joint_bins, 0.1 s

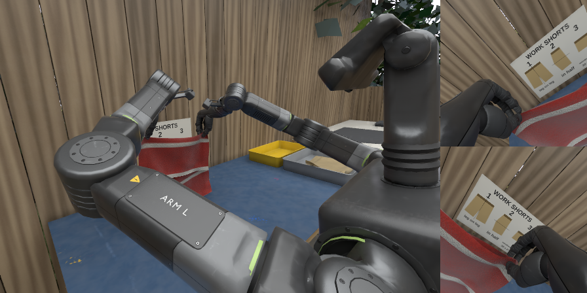R joints 107 25 -67 76 48 -79 47, 695 -124 312, 34 0 -94, 94 0 34, 5, tips 16 41 122, 21 62 126, 4 61 126, -13 52 121, -28 54 109. L joints 118 23 -80 71 59 -74 49, 695 110 346, 34 0 -94, -94 0 -34, 0, tips 18 -43 122, 22 -57 126, 4 -56 126, -13 -49 122, -28 -51 109. Torso joints 197. Base. Camera 15 406 491, 71 -65 -26, -68 -73 -3

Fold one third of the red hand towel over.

128 128 128 128 128 128 128 0 128 128 128 128 128 128 128 128 128 128 128 128 128 128 128 128 128 128 128 128 128 128 0 128 128 128 128 128 128 128 128 128 128 128 128 128 128 128 128 128 128 128
